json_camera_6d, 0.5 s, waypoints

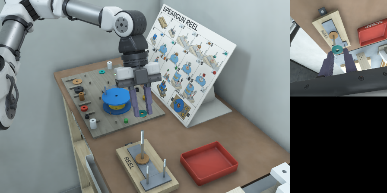R -6 38 771, 14 97 20, 95 -19 24, 24. Base. Camera 1503, 0 -81 -58
{"arm": {"position": [-0.006, 0.038, 0.771], "rotation": [-0.268, -0.159, 0.950, 0.953, -0.188, 0.238], "gripper": 0.024}, "base": [0.000, 0.000, 0.000]}

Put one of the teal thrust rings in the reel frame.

{"arm": {"position": [-0.012, 0.053, 0.745], "rotation": [-0.273, -0.172, 0.946, 0.955, -0.168, 0.245], "gripper": 0.015}, "base": [0.000, 0.000, 0.000]}
